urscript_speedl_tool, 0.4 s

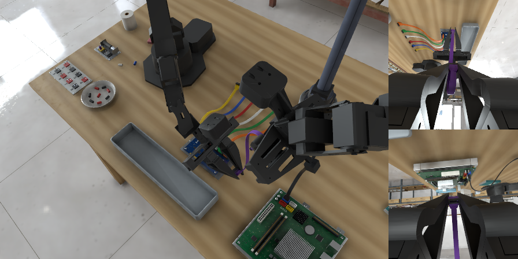R 28 650 313, 62 52 -59, 70 -3 71, 13. L 58 466 274, -40 82 41, -71 0 -70, 13. Camera 767, -9 83 56, 99 11 0

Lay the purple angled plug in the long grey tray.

speedl(in_tool([0.061, -0.013, -0.114, 0.16, 0.34, -0.06]), a=5) # right
rq_move(224) # right
speedl(in_tool([0.006, 0.021, 0.050, -0.08, 0.05, 0.04]), a=5) # left
rq_move(223) # left
